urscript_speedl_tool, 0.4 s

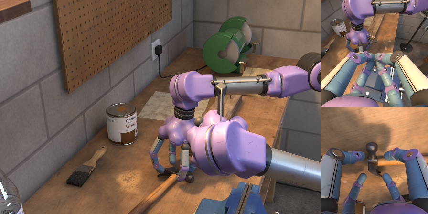R 31 762 1084, -13 99 -3, -97 -13 -18, 72, tips 0 -46 179, 46 0 179, 0 46 179, -46 0 179. L 121 522 853, 9 47 88, 74 -63 26, 5, tips 0 13 178, 11 1 178, 0 -12 178, -11 1 178. Camera 802, -1 45 89, 100 2 0

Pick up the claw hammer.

speedl(in_tool([0.000, -0.007, 0.046, 0.04, -0.01, 0.00]), a=5) # right
rq_move(161) # right
set_thumb([0.000, 0.000, 0.000]) # right
set_index([0.000, 0.000, 0.000]) # right
set_middle([0.000, 0.000, 0.000]) # right
set_ring([0.000, 0.000, 0.000]) # right
speedl(in_tool([0.000, 0.000, 0.000, 0.00, 0.00, 0.00]), a=5) # left
rq_move(255) # left
set_thumb([0.000, 0.000, 0.000]) # left
set_index([0.000, 0.000, 0.000]) # left
set_middle([0.000, 0.000, 0.000]) # left
set_ring([0.000, 0.000, 0.000]) # left
